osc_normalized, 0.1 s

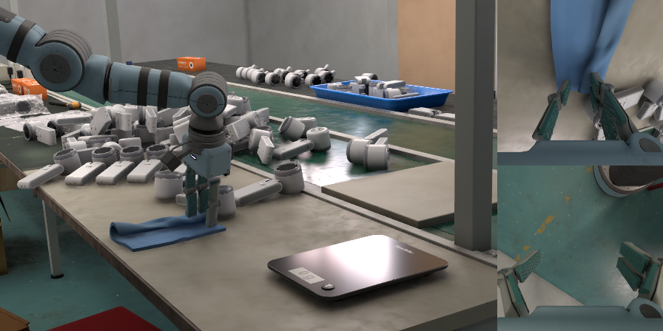R 430 -354 865, 0 0 -100, 0 100 0, 120. L 435 456 784, -20 26 -95, -77 56 31, 34. Camera 908 -738 1163, -30 93 -23, 95 29 -6

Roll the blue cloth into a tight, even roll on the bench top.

[0.000, 0.000, 0.000, 0.000, 0.000, 0.000, -1.00, 0.000, 0.000, 0.000, 0.019, 0.001, 0.000, 0.44]
